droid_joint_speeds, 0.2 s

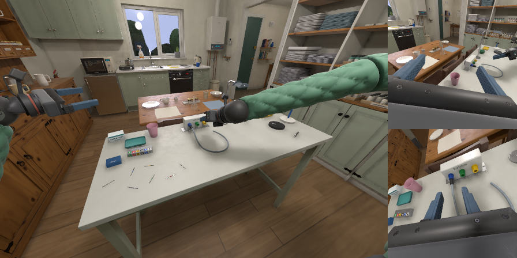R joints -44 127 42 135 -145 41 105, 712 -183 152, 79 31 -54, 23 -95 -22, 40. L joints 31 44 5 129 -101 60 -12, 687 295 308, 70 -71 -7, -71 -68 -20, 110. Torso joints 533. Camera 148 -16 464, 83 -15 -53, -18 -98 0

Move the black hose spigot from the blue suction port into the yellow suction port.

[-0.32, 0.41, 0.13, -0.28, 0.08, 0.02, 0.19, 0.64, 0.01, 0.00, 0.00, 0.01, 0.00, 0.00, 0.01, 0.00, -0.002]
